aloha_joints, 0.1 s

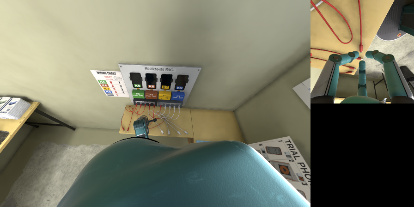R joints 15 -9 112 -10 -69 -149, 379 -76 59, 4 16 -99, -73 68 8, 21, tips 0 -19 152, 16 9 152, -16 9 152. Torso joints 774. Base. Head -30 57. Camera 90 -34 855, 47 -27 -84, -49 -87 0
[0.268, -0.149, 1.955, -0.182, -1.201, -2.594, 0.14, 0.000, -0.019, 0.152, 0.016, 0.009, 0.152, -0.016, 0.009, 0.152, 0.774, 0.000, 0.000, 0.000, -0.516, 1.001]

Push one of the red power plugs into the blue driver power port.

[0.272, -0.147, 1.908, -0.188, -1.158, -2.580, 0.14, 0.000, -0.019, 0.152, 0.017, 0.010, 0.153, -0.017, 0.010, 0.153, 0.774, 0.000, 0.000, 0.000, -0.515, 1.000]
